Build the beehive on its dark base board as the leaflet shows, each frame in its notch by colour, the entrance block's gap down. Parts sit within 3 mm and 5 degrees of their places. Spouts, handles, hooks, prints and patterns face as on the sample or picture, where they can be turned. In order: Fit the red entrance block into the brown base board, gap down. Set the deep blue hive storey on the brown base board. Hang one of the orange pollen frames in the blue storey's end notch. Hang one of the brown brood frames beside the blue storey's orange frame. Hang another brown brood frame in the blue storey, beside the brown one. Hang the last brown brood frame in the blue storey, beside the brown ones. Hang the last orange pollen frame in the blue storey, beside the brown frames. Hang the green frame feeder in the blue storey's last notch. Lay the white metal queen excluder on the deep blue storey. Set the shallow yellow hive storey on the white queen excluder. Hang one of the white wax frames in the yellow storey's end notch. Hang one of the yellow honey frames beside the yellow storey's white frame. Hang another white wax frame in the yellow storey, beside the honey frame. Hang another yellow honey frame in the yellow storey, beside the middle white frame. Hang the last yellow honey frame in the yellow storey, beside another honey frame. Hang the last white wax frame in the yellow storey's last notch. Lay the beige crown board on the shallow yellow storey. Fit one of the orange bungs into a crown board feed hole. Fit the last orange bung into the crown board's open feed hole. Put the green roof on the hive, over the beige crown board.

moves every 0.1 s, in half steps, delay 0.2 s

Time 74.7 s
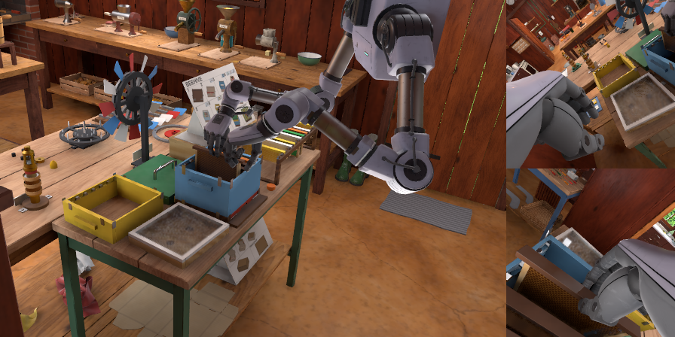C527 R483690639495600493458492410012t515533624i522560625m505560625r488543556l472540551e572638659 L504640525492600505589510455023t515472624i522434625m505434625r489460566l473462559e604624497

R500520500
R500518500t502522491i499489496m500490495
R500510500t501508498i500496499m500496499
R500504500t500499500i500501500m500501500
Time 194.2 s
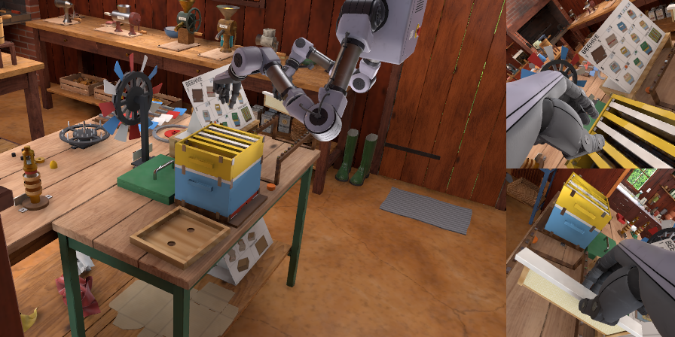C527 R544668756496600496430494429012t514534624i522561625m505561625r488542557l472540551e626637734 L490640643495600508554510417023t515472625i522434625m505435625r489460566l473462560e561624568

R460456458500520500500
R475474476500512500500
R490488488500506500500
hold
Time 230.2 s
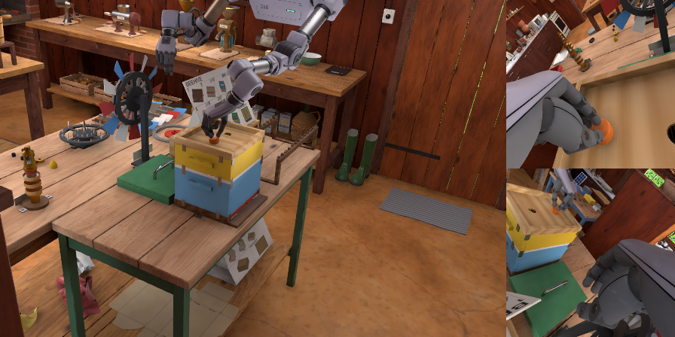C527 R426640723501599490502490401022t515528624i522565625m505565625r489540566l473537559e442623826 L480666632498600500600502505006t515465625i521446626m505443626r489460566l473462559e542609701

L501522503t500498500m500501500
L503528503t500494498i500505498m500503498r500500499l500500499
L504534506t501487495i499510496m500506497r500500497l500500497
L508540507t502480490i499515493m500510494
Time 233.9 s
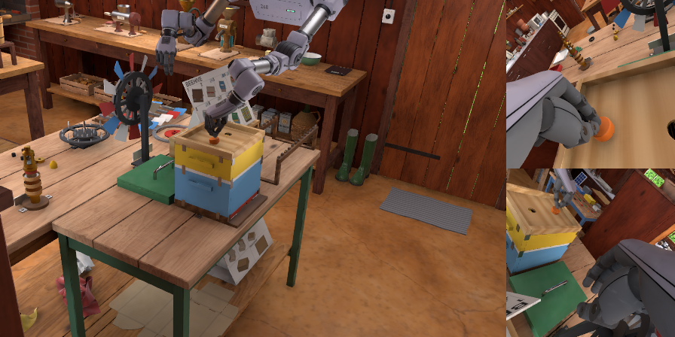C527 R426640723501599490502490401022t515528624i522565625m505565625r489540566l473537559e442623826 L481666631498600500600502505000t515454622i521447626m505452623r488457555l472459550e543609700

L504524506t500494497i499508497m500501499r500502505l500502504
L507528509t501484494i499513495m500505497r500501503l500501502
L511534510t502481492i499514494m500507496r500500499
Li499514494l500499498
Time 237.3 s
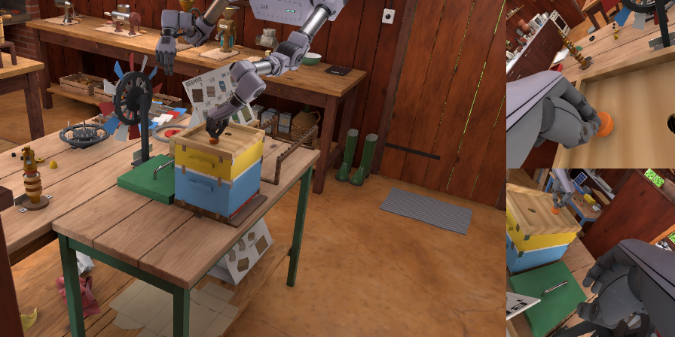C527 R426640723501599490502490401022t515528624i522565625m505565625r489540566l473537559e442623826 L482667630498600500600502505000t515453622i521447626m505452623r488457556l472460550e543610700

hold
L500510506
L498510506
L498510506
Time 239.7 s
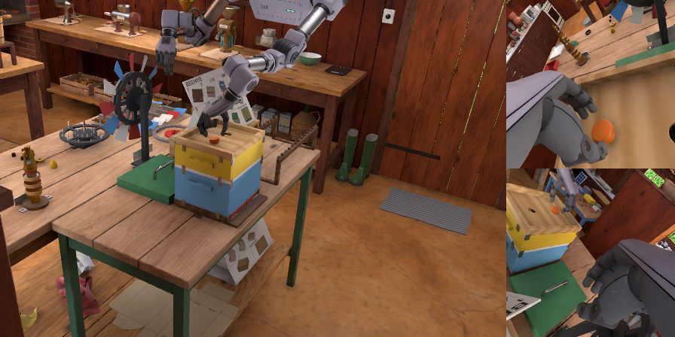C527 R426640723501599490502490401022t515528624i522565625m505565625r489540566l473537559e442623826 L479665632505600497600495505044t515483624i523423626m505424625r489460566l473462560e539608702

hold
L500504500
L500512500
L500520500
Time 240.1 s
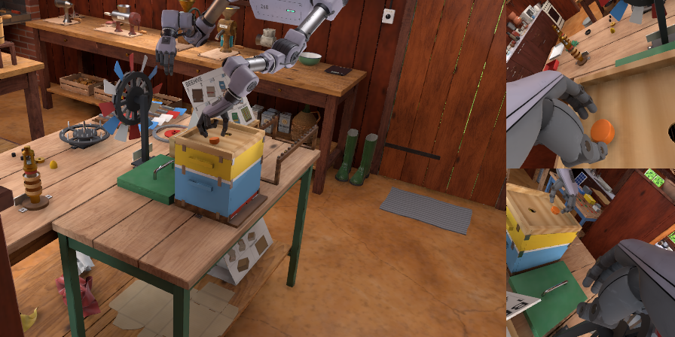C527 R426640723501599490502490401022t515528624i522565625m505565625r489540566l473537559e442623826 L479666632505600497600495505044t515483624i523423626m505424625r489460566l473462560e539608702

L500522500
L500520500t500498500i500502500m500502500
L500512500t500494500i499506500m500505500
L501504498t500491500i499509500m500508500
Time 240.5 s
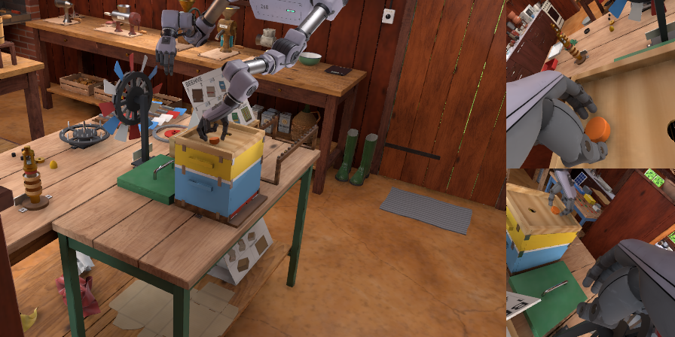C527 R426640723501599490502490401022t515528624i522565625m505565625r489540566l473537559e442623826 L479670632505600497600495505044t515483624i523424626m505424625r489460566l473462560e539607701

Lt500489500i499511500m500510500
Lt500502500i499506500m500510500
Lt500499499i500503499m500500499
L500502500t501488497i500506498m500503498r500500499l500500499
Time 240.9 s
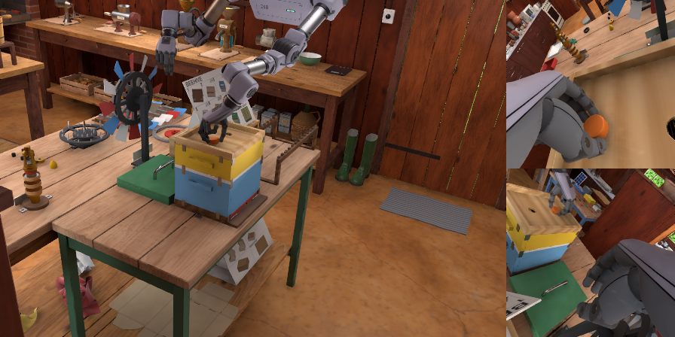C527 R426640723501599490502490401022t515528624i522565625m505565625r489540566l473537559e442623826 L479671632505600497600495505031t515477625i522431626m505432626r489460566l473462560e539607700

Lt502476494i499509497m500506497r500500497l500500497
Lt503472492i499513496m500510496
Lr500500497l500500497
Li499514496m500511496r500500497l500500498
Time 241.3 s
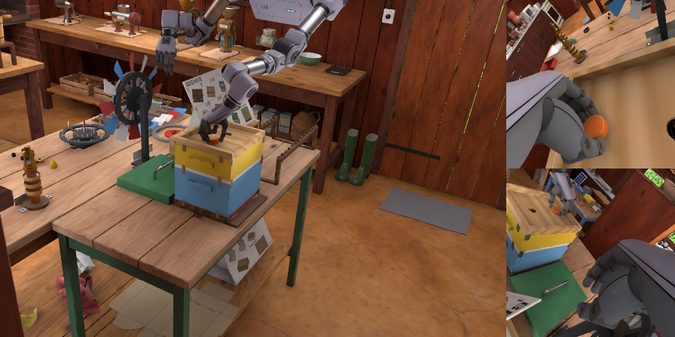C527 R426640723501599490502490401022t515528624i522565625m505565625r489540566l473537559e442623826 L479671632505600497600495505029t514476624i522432626m505433625r489460564l473462558e539607700

Ll500500498
L500492500r500500497l500500498
L500486500501500503500
L500488500502500505500r500499497l500499498
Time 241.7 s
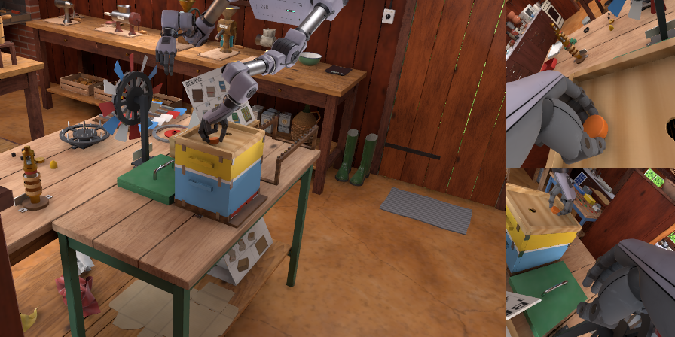C527 R426640723501599490502490401022t515528624i522565625m505565625r489540566l473537559e442623826 L479671632505600497600495505029t514476624i522433625m505433625r489460560l473462555e539607700

L501494498502500507500
L500496500502500507500
L502496501502500507500r500499499l500499498
L502496501504500508500
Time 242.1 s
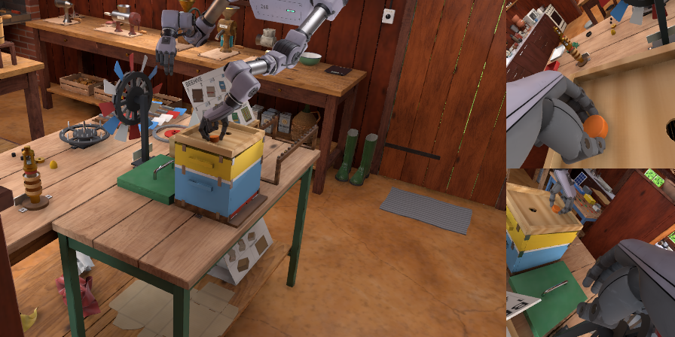C527 R426640723501599490502490401022t515528624i522565625m505565625r489540566l473537559e442623826 L479669632501600498600499505029t514476624i522432626m505433625r488459557l473462553e540608701

L503496499502500507500
L501496498501500504500
L500498500
hold
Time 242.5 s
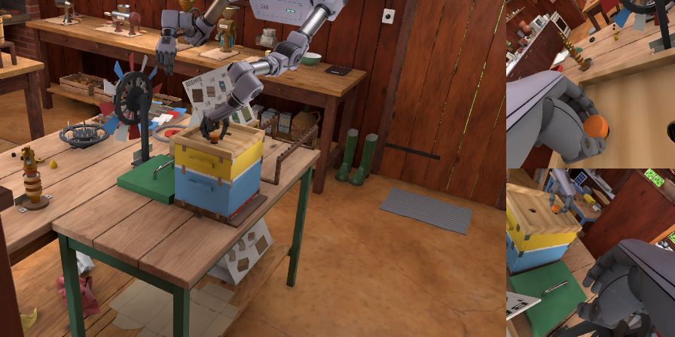C527 R426640723501599490502490401022t515528624i522565625m505565625r489540566l473537559e442623826 L480668632496600499600504505029t514476624i522433625m505433625r488458557l472461551e542610701

hold
L500502500502500501500
L500502500505500504500
L501502498505500504500
L501502498505500504500
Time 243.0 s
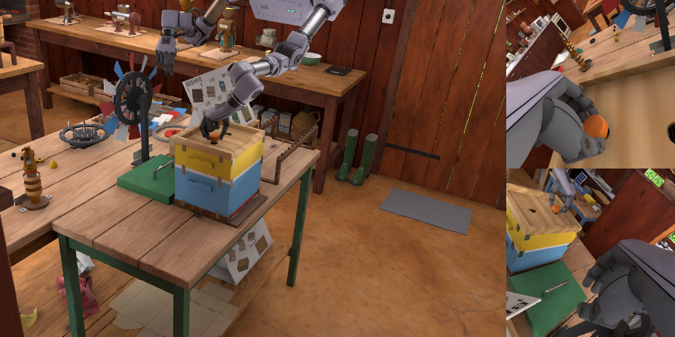C527 R426640723501599490502490401022t515528624i522565625m505565625r489540566l473537559e442623826 L479669632495600501600505505029t514476624i522433625m505433625r488458557l472461551e542610701

L501500498505500504500
L501502498503500503500
L500504500503500503500
L500502500505500504500
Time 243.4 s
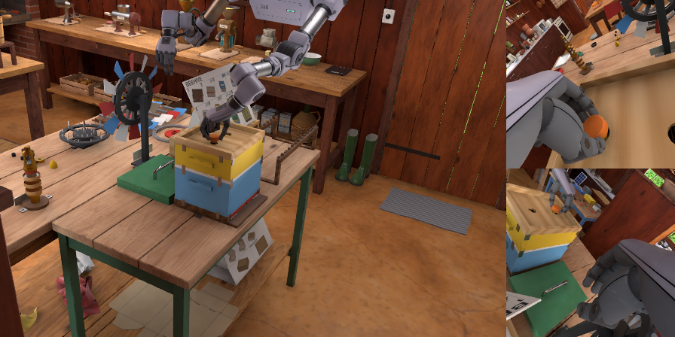C527 R426640723501599490502490401022t515528624i522565625m505565625r489540566l473537559e442623826 L480669632492600504600507505029t514476624i522433625m505433625r488458557l472461551e543608698

L501500498505500504500
L501502498505500504500
L500506500
L500508500
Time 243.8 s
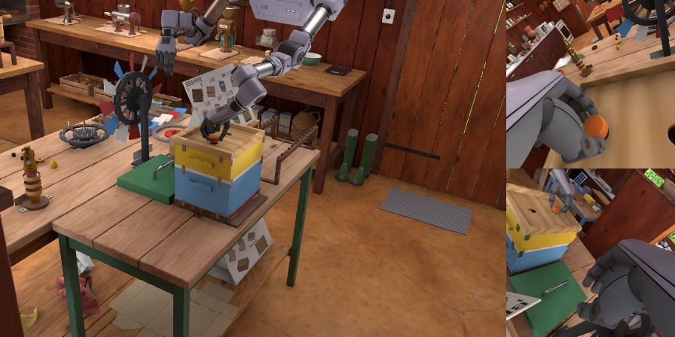C527 R426640723501599490502490401022t515528624i522565625m505565625r489540566l473537559e442623826 L479669632490599507599510506029t514476624i522433625m505433625r488458557l472461551e544607697

L500510500
L500510500
L500506500
hold
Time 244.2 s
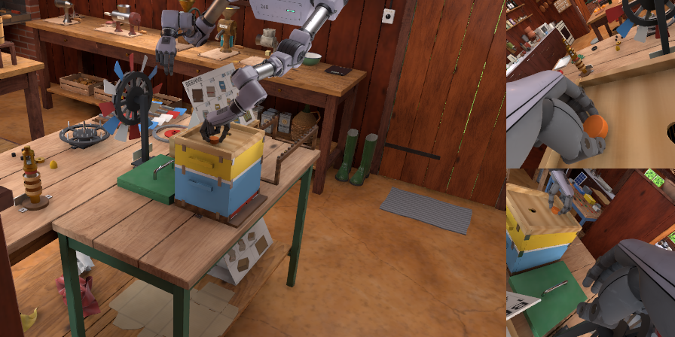C527 R426640723501599490502490401022t515528624i522565625m505565625r489540566l473537559e442623826 L479671632489599508599510506029t514476624i522433625m505433625r488458557l472461551e544606695

hold
Lt502486497i499507498m500505498
Lt500501500i500501500m500501500
L501500503i500499500m500499500
L501498503
L500490500t500500499i500499500m500499500
L500482500t501495499i500504499m500502499r500502509l501502508
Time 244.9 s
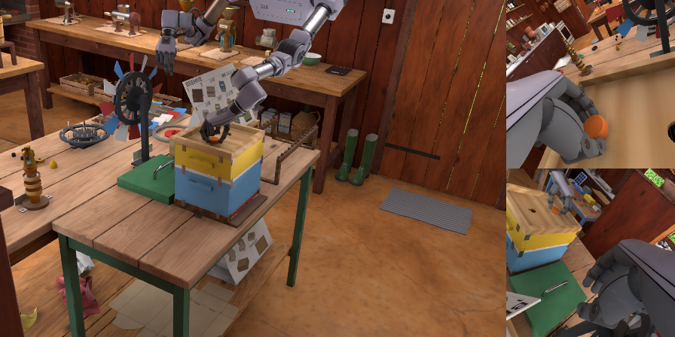C527 R426640723501599490502490401022t515528624i522565625m505565625r489540566l473537559e442623826 L479671632489599508599510506032t514478624i522431626m505432625r488458557l472461551e544606695

L500478500t502485497i499509498m500506498r500502507l500501507
L500480500t503476495i499512497m500510497r500500503l500500503
L498486499499500497500t502478494i499510497m500510497r500500497l500500498
L500494500495500496500t501486496i499506498r500500497l500500498
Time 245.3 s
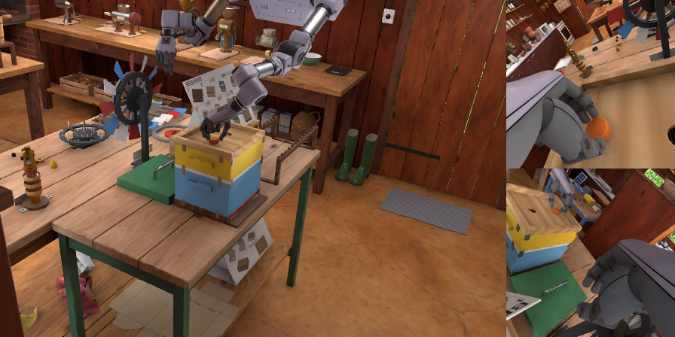C527 R426640723501599490502490401022t515528624i522565625m505565625r489540566l473537559e442623826 L480668632489599508599510506025t515474623i522435625m505434624r489460563l473462557e544608697

L501500498495500496500t500493498i500505499m500505499r500500497l500500498
L503502499497500497500t498515506i501494503m500495504r500500506l500500504
Lt499512506i500497503m500497504
Lt499506504i500499502m500500503
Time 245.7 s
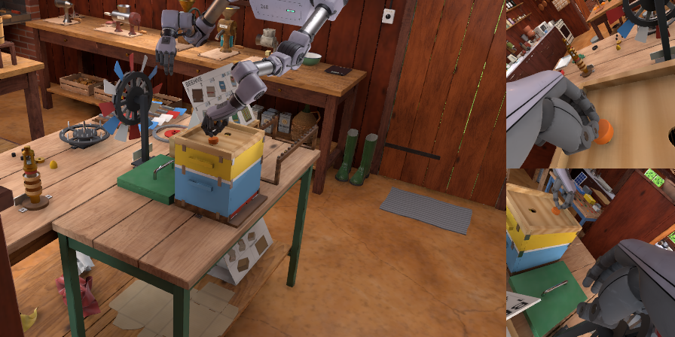C527 R426640723501599490502490401022t515528624i522565625m505565625r489540566l473537559e442623826 L480666632491599506599508506000t516454619i521443623m505444621r489460560l473462555e544608698

L500500500t500497501i500504500m500504500
Lt500494500i499505500m500505500
Lt500495500i500505500m500505500
Lt500495500i500505500m500505500
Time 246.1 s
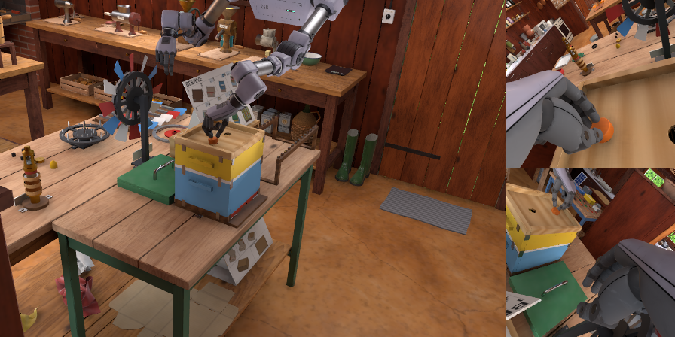C527 R426640723501599490502490401022t515528624i522565625m505565625r489540566l473537559e442623826 L480666631492600505600508506007t515463624i521442625m505443625r489460566l473462559e544608698

L502500501497500497500t500496499i500503499m500502499
L504500501494500494500t501486495i499508497m500506497r500500498l500500499
L504500501493498491500t503478490i499512495m500510494r500500497l500500497
L504500501494498492500t502488495i499507497m500506497r500500497
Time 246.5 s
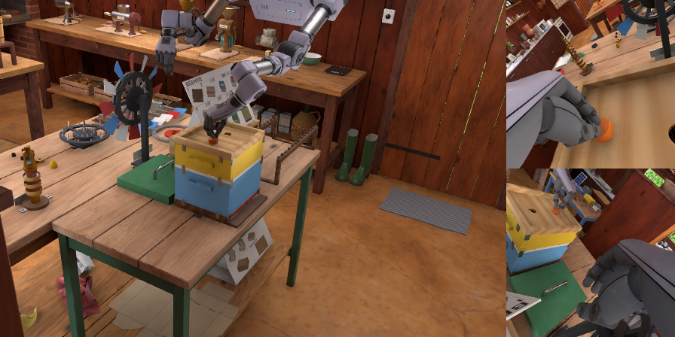C527 R426640723501599490502490401022t515528624i522565625m505565625r489540566l473537559e442623826 L480666631493600504600507505000t515458625i521447625m505448625r489460566l473462559e544609698

L501500503497500497500t501498499i500503499m500501500r500500497l500500498
Lm500500501r500500497l500500498
Lt500498499i500502499r500500497l500500498
Li500502500r500499498l500499498
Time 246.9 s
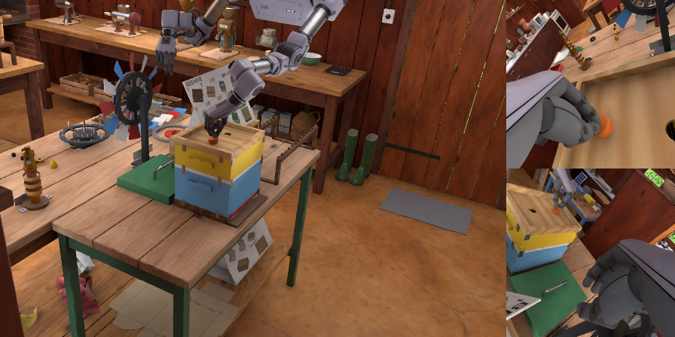C527 R426640723501599490502490401022t515528624i522565625m505565625r489540566l473537559e442623826 L481666632498600500600502506000t515456624i521447625m505450624r489460563l473462556e543610701

L501500498l500499499
L504506495
L507512492i500502499
L505514498i500503498l500500501
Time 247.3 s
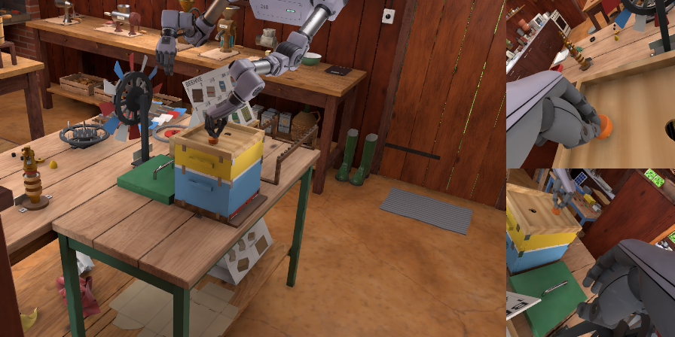C527 R426640723501599490502490401022t515528624i522565625m505565625r489540566l473537559e442623826 L481666632498600500600502506000t515457624i521447626m505449625r488459560l473461554e543610701

L503516503i500502499r500500501
L504520506
L506522508t502486495i500506498m500504497
L509530510t503477491i499510496m500508495r500500499l500500499
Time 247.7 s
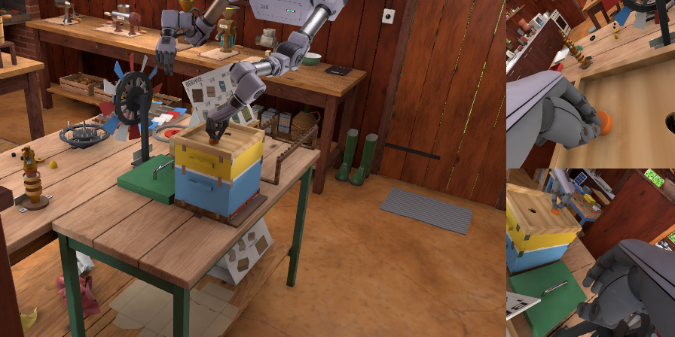C527 R426640723501599490502490401022t515528624i522565625m505565625r489540566l473537559e442623826 L482669631497600500600503506000t515458624i521448625m505450625r488459560l473461555e543610700

L510536512t504474489i499511495m500509495r500499497l500499498
L514544515i499511495
L515548516r500499497l500499498
L515550516l500499498
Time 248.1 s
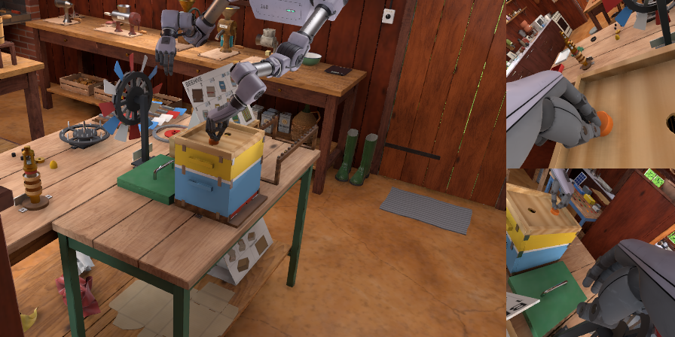C527 R426640723501599490502490401022t515528624i522565625m505565625r489540566l473537559e442623826 L482669630496600500600504506000t514458624i521449624m505452623r488458559l473461554e544611700

hold
hold
R500502506506494502500t500499500i500501500m500501500 L509524510
R497502509513490505500 L506498502t504475488i499510496
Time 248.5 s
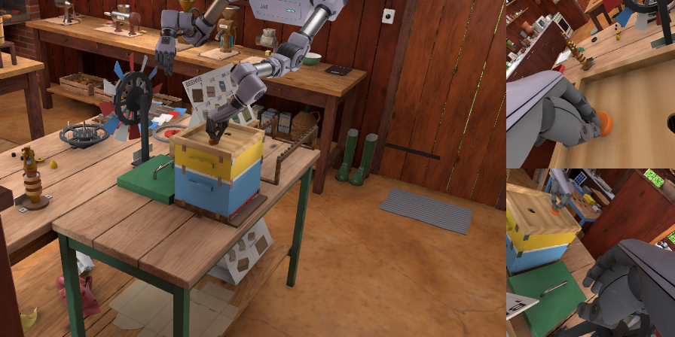C527 R426640723500599489502489401022t515528624i522565625m505565625r489540566l473537559e442623826 L482669630495600499600505506000t514458624i521450624m505453623r488457556l472459551e544611701

R494502511518486509500 L502474501t503485493i500504498m500501498r500501502l500501501
R492502510521482512500 L506450502t501503499i501494500m500490501r500502506l501502505
R490502509524480511500 L531444509498494499500t501516501i501489500m500485501r500502507l500501506
R492504510522480510500 L563450520500486500500t500517502i501488501m500485502r500502507l500501505
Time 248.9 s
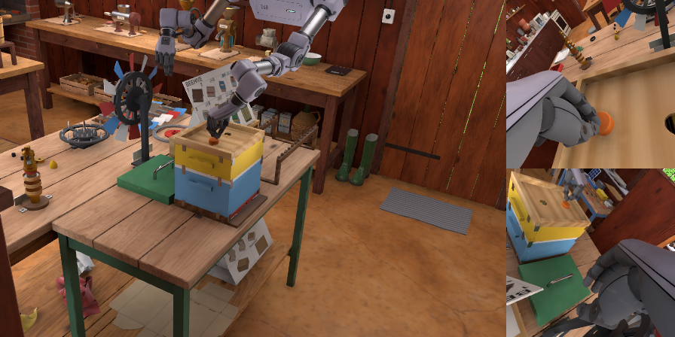C527 R424641725496600500511500401024t515528624i522566625m505566625r489540566l473537559e441625822 L483665631497600500600503506000t515455623i521447625m505450624r488458558l472460552e544610700

R494504511518484509500 L585462529499482502500i501491501r500500504l500501504
R495504507512488507500 L597472531499482502500r500500502
R497502503508494503500 L602478530501480503500t500502500
L600478530501480503500
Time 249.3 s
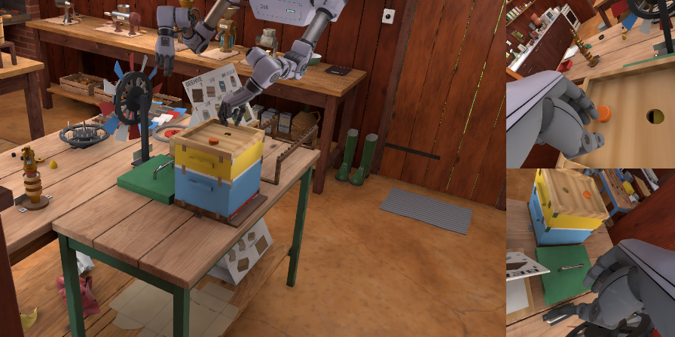C527 R423642727488598513524516404024t515527624i522566625m505566625r489540566l473537559e443628811 L497655635496600498599504516023t515471625i522434626m505434625r489460565l473462559e550621709

L601478532499480502500
L601478532499480502500
L601478532501482503500
L600478530501480503500
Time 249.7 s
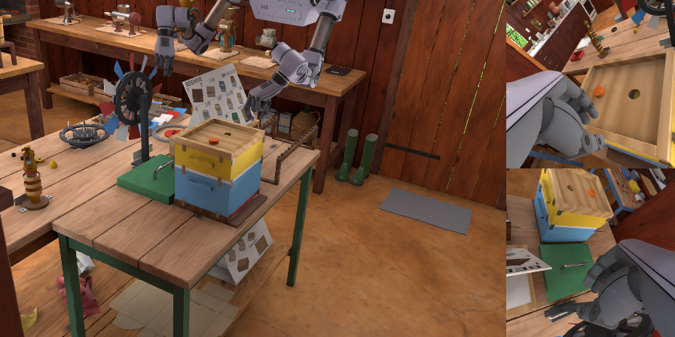C527 R422642728488598515525518405024t515527624i522566625m505566625r489540566l473537559e444629809 L518650642495600497595506531024t515472625i522434626m505434625r489460566l473462559e565632718

L596480528501480503500
L597480531501482503500
L598480529499482502500
L590480528499482502500
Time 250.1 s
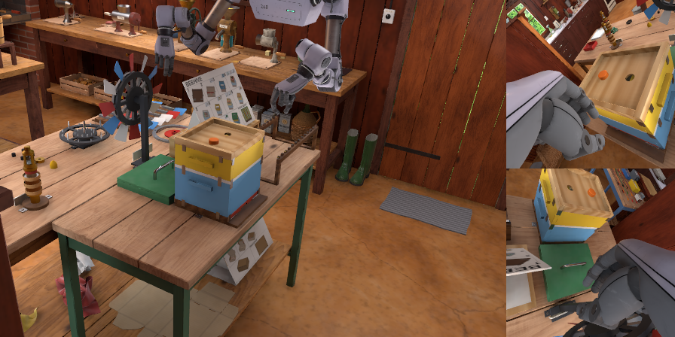C527 R422642728488598515525518405024t515527624i522566625m505566625r489540566l473537559e444629809 L540645648493600496589508545024t515472625i522434626m505434625r489460566l473462559e589637723

L568484522501486503500
L546488514501492503500
L525494507499496502500
hold
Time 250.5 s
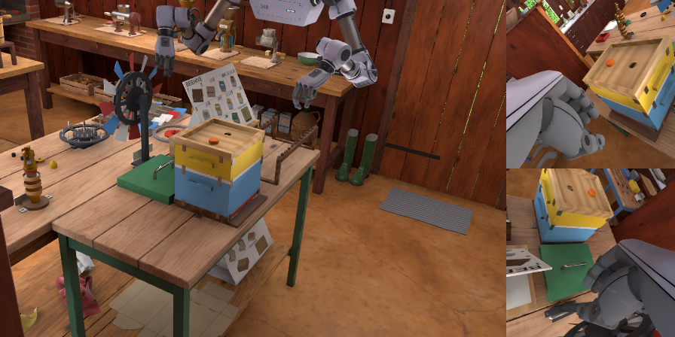C527 R422642728488598515525518405024t515527624i522566625m505566625r489540566l473537559e444629809 L557641654492600495583509555024t515473625i522434626m505434625r489460566l473462559e624629727

hold
hold
hold
B494504505
B483510513
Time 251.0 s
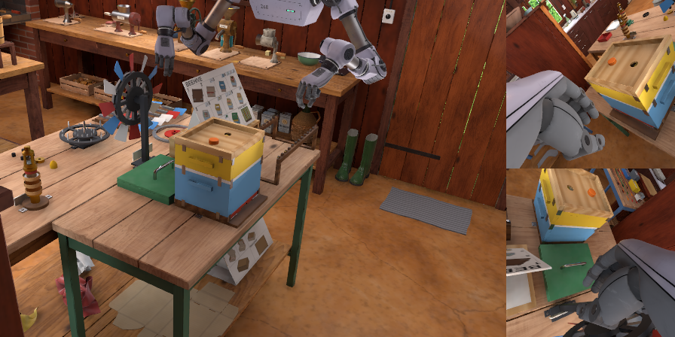C527 R422642728488598515525518405024t515527624i522566625m505566625r489540566l473537559e444629809 L559640654492599494583510556024t515473625i522434626m505434625r489460566l473462559e633624727

B471517523
B460523531
B452527537
B448529540
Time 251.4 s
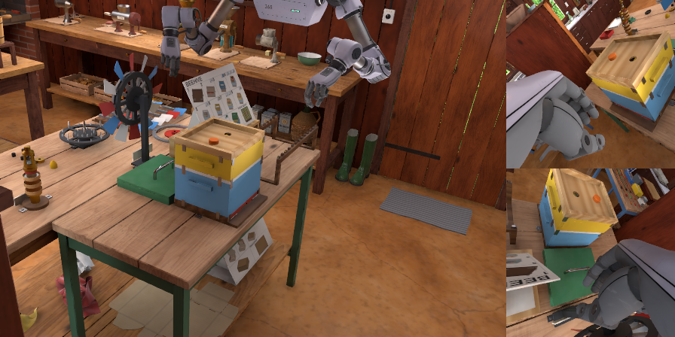C527 R431642727487598515529518406024t515527624i522566625m505566625r489540566l473537559e450629809 L570640659492599494580510559024t515473625i522434626m505434625r489460566l473462559e641624734

B446530541
B449529539
B453527537
B461522531
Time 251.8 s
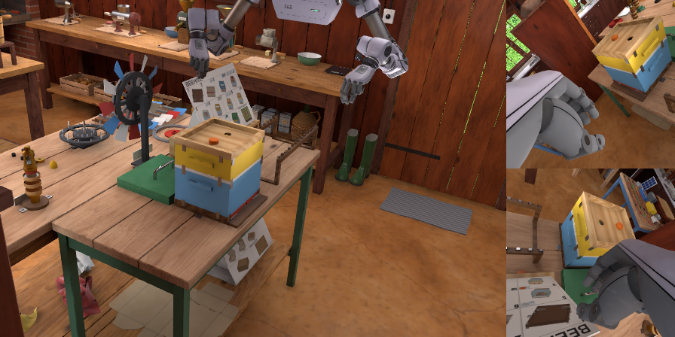C527 R459642729486598513540518410024t515527624i522566625m505566625r489540566l473537559e468629813 L606640678493599493573510568024t515473625i522434626m505434625r489460566l473462559e667624761

B471517523
B481511515
hold
hold
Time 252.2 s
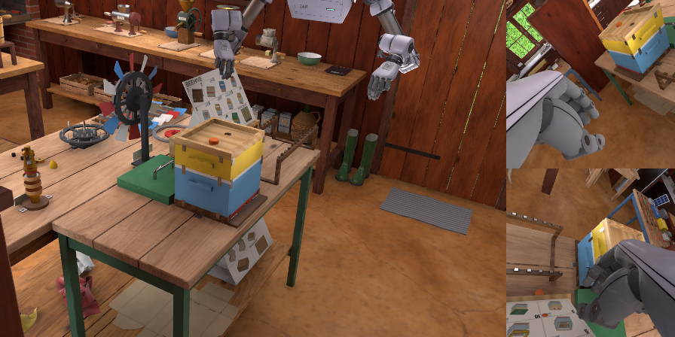C527 R482642733484598512548518414024t515527624i522566625m505566625r489540566l473537559e483629817 L633640696493599492566510574024t515473625i522434626m505434625r489460566l473462559e686624785

hold
hold
hold
hold
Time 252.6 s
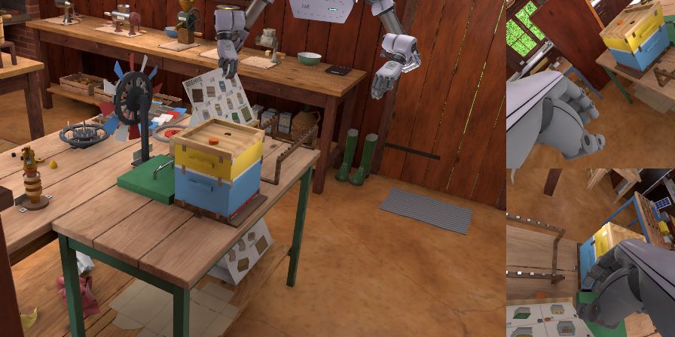C527 R484642733484598511549518415024t515527624i522566625m505566625r489540566l473537559e484629817 L635640697493599492565510575024t515473625i522434626m505434625r489460566l473462559e688624787

R497506503504494506500
R494514506509490512500
R492520506510484519500
R490524509513480522500
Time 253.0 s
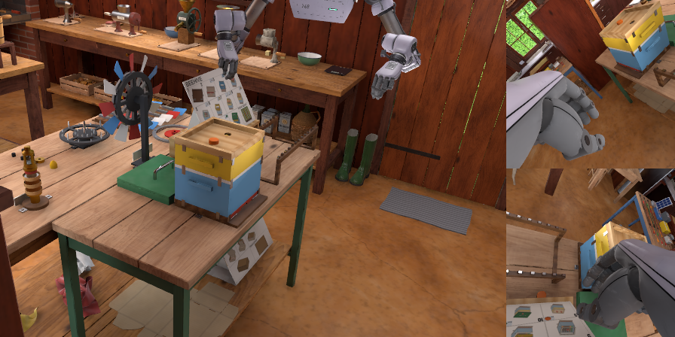C527 R483642734482598512550520416024t515527624i522566625m505566625r489540566l473537559e485629817 L635640698493599492565510575024t515473625i522434626m505434625r489460566l473462559e688624787

R490528511515480522500
R488528510517478525500
R490528511517478525500
R489532513517478525500
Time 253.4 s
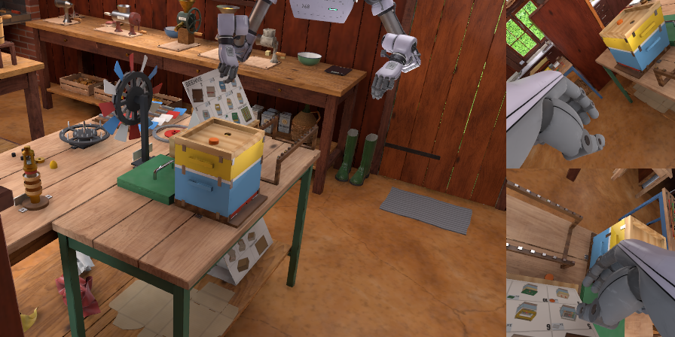C527 R481647736466592518557535425024t515527624i522566625m505566625r489540566l473537559e497634810 L635640698493599492565510575024t515473625i522434626m505434625r489460566l473462559e688624787

R488548515517478525500
R489564513515478524500
R492582510512482521500
R494598506509486516500
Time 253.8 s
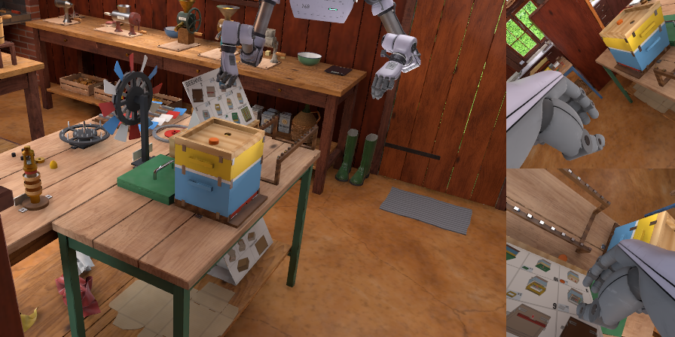C527 R477655739447582521560554441024t515527624i522566625m505566625r489540566l473537559e511638806 L635640698493599492565510575024t515473625i522434626m505434625r489460566l473462559e688624787

R496602505506492508500
R499596502501496504500
R499580502
R500554500
